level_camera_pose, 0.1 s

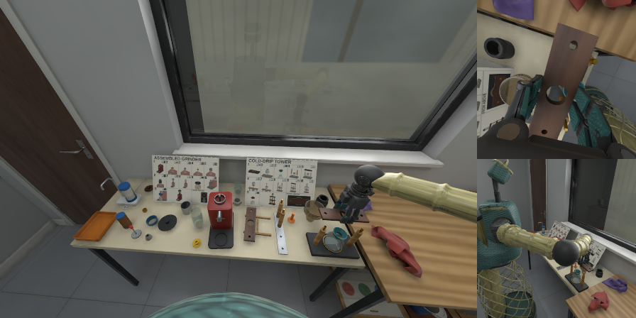R 477 633 428, 0 100 0, -7 0 -100, 58. Base. Camera 839, 0 60 80, 100 0 0
R619658357500600500493500400058 B500500500

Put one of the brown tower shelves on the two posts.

R618658352500600500493500400047
